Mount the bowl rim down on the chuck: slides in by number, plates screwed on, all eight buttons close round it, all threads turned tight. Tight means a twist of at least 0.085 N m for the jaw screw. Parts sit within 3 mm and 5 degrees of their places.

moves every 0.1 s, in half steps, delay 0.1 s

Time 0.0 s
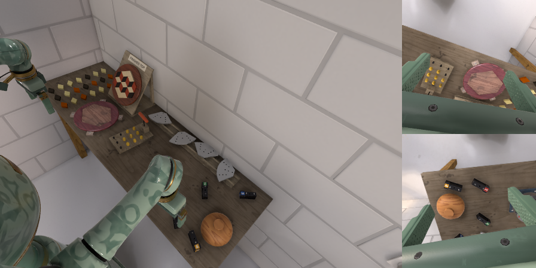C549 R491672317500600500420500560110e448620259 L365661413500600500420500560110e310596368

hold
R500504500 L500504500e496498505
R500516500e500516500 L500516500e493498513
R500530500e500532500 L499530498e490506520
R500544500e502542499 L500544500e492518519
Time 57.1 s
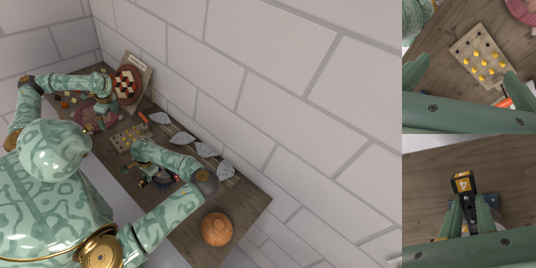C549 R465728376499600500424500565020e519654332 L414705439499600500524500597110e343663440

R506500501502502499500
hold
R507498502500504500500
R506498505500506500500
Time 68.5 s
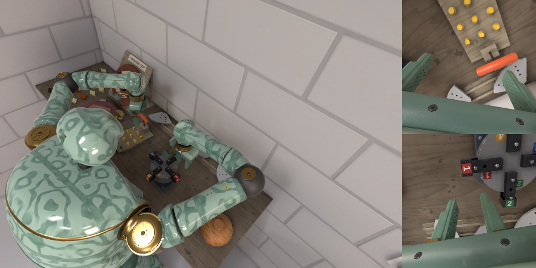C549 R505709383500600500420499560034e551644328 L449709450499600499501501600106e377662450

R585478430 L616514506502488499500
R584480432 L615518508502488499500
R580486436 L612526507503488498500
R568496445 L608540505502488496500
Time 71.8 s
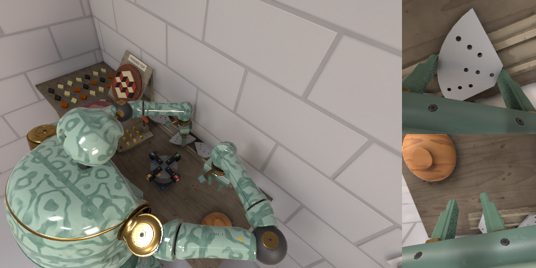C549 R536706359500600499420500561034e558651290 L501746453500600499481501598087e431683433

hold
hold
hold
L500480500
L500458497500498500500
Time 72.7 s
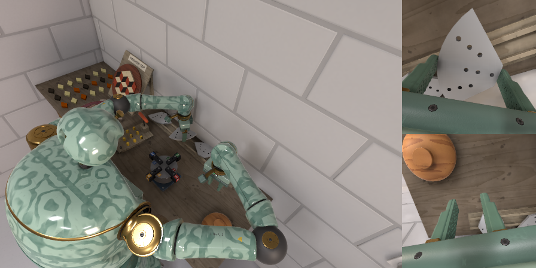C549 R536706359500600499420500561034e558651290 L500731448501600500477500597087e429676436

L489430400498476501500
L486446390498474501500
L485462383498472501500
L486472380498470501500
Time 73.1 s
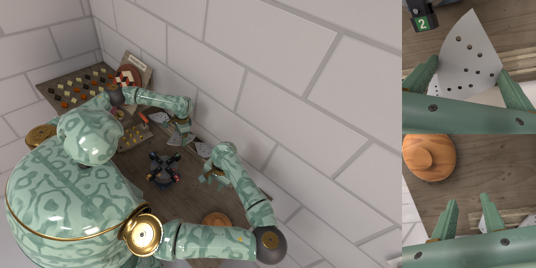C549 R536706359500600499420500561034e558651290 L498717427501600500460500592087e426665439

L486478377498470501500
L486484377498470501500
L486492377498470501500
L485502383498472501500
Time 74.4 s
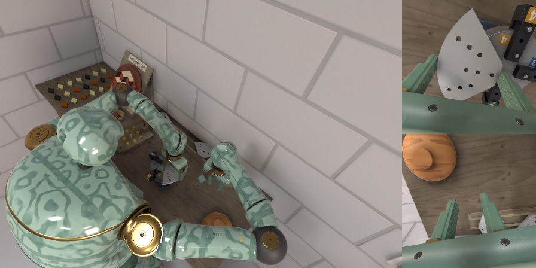C549 R536706359500600500420500561034e558651290 L493721382499600499429500570087e439655428

L496508498
L496510498
L499508498
hold
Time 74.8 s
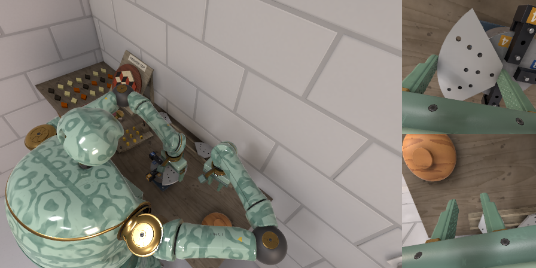C549 R536706359500600499420500561034e558651290 L493723382500600499429500570087e439656428

L500500500
hold
hold
L499502498
L499504498
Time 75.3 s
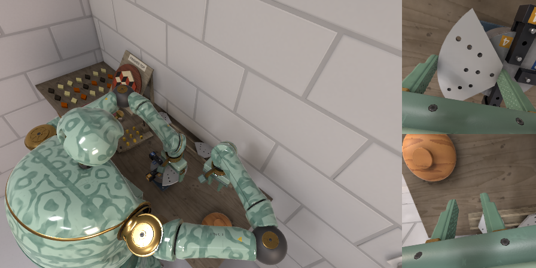C549 R536706359500600499420500561034e558651290 L493723382499600499429500570087e439656428

hold
hold
L500500500500500500512
R498500501500498500540 L500498500
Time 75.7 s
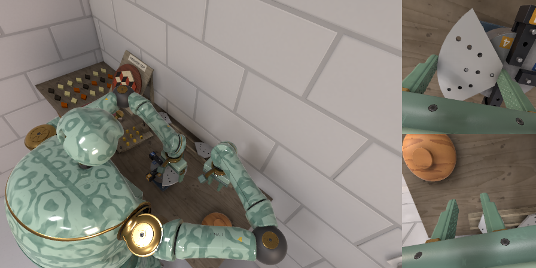C549 R536706359500600499420500561034e558651290 L493724382499600499429500570089e439657428

R495506516500486500540 L498482501
R494514538500474500540 L498464507500502500500
R491524560500458500532 L490460533500510500500
R489532581502444499500 L482462565500520500507
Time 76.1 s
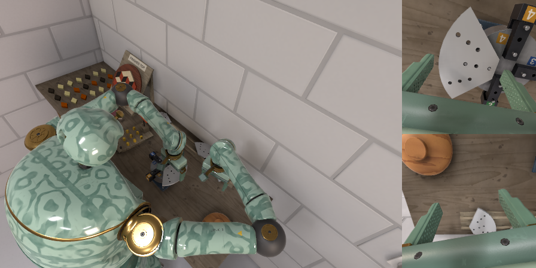C549 R535708365500600499413500549098e559651295 L493719383499600499430500571099e438654429

R486538599502432499500 L476474590500528500500
R483542606500424500500 L471488606500532500500
R483544609501422502500 L470498612500534500500e431532548
R484544611503422500500 L470504612500534500500e433536541
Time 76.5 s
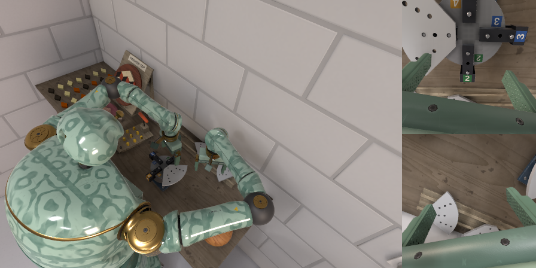C549 R532717386500600499400500499105e558656316 L487714404500600499447501585106e426654438

R486546609503420500500 L470508612500532500500e437536533
R486548609503420500500 L470510612501532502500
R485550608503424498500 L470510612503534500500
R485552602503428498500 L471510610502534499500
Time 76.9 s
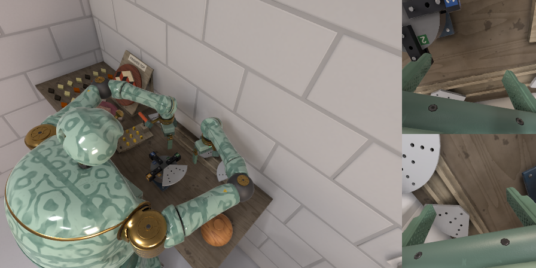C549 R528727410499600499418498443105e550668338 L481716428500600499469501595106e412662445

R488550585502440499500 L470508612500534500500
R492544565503454500500 L470508612500534500500
R495536536504472499500 L471510610502534499500
R499526516503488498500 L473512609503534500500
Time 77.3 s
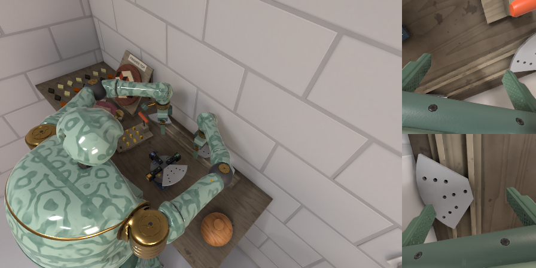C549 R526738426499600499447498415105e537678354 L474719453501600498495502600106e403668448

R501512504 L472518608503534500500
L473526606502534499500
L476540600502530499500
R500498500500500500500 L480554586502526499500
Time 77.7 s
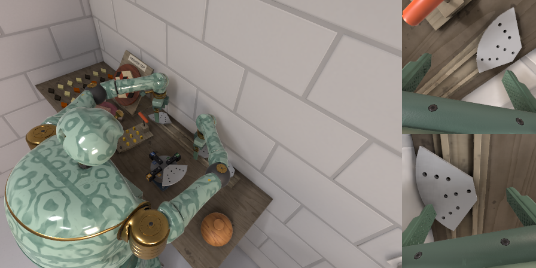C549 R526741427500600500449500414105e535680356 L468724477501600498520502598106e401673448

L487560558504518499500
L493558533504510499500
L498544514
L503528500502502499500
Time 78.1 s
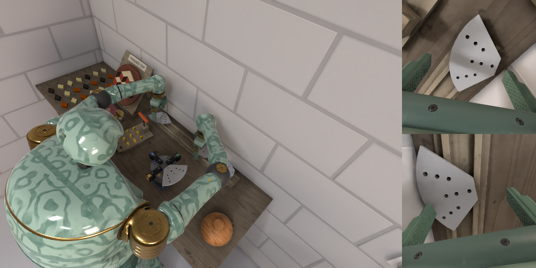C549 R526741428500600500449499414105e534680356 L465737488501600499531501595106e405680446

L503512498
hold
hold
hold
R499500498
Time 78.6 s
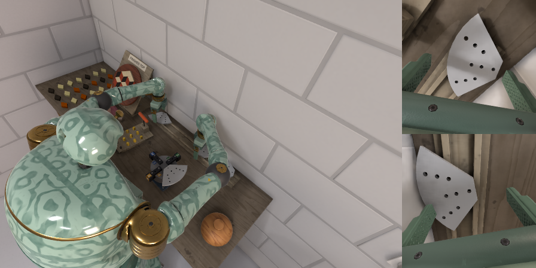C549 R526741428500600500449499414105e534680356 L465739488501600499532500595106e406682446

R498502491
R497506477
R495514471
R496520475
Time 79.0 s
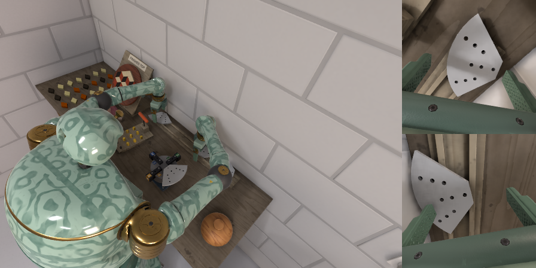C549 R525742425500600500449500414105e536680354 L465739488501600499531500595106e406682446

R498522484 L500500500
R500518493
R496512495
R494510492
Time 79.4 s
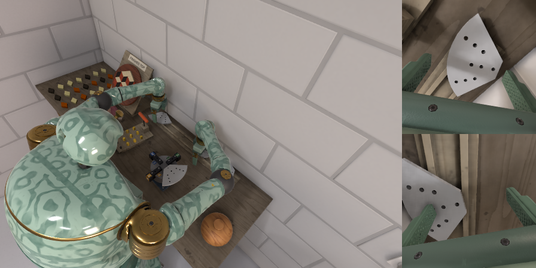C549 R525745422500600500449500414105e538683351 L465739488501600500531500595106e406682446

R489510489
R486508485
R486508485
R489508486
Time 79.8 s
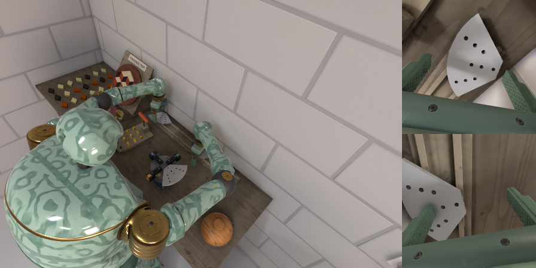C549 R523745420501600501449502414106e540683350 L465739488501600499531500595106e406682446

R489508486
R489508486
R490500490
R496484498
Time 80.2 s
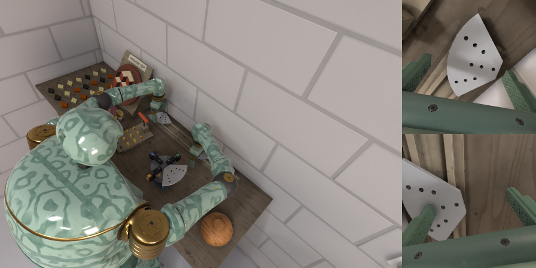C549 R522745418501600502449502414106e541683348 L465739488501600499531500595106e406682446

R507476515
R520476535
R523484543
R519490538
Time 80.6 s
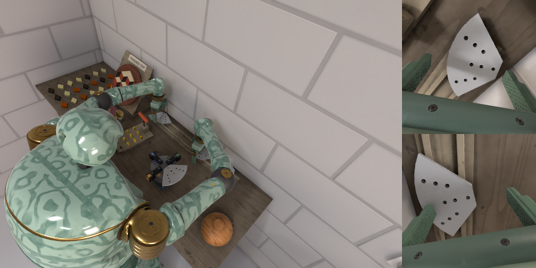C549 R524742423500600500449499414105e539681351 L465739488501600500531500595106e406682446

R513494523
R505496509
hold
hold
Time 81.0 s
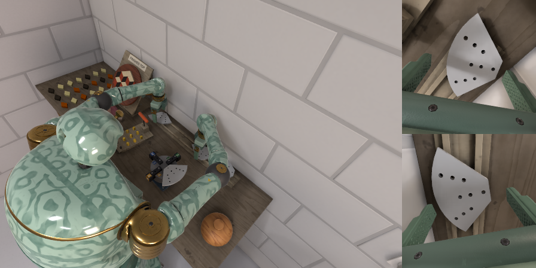C549 R526741428500600499449499414105e534680356 L465739488501600499531500595106e406682446

hold
R504510502
R509520505
R506522505
R501516502
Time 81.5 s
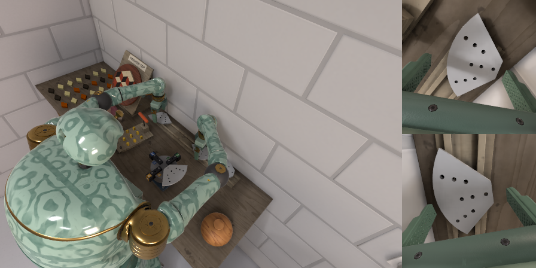C549 R527743428500600499449499414105e533681357 L465739488501600499531500595106e406682446

R499514498 L499498498
R500514497
hold
R500502500
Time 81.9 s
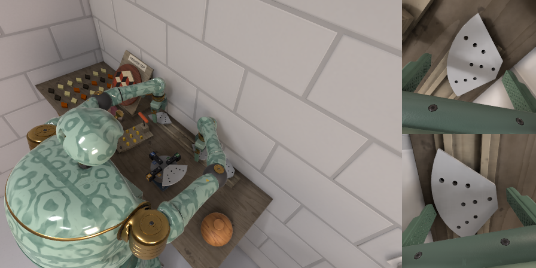C549 R528747428500600499449499414105e532683357 L465739488501600499531500595106e406682446

hold
R499498498500500500460
R499498498500500500460
R500498500500500500460
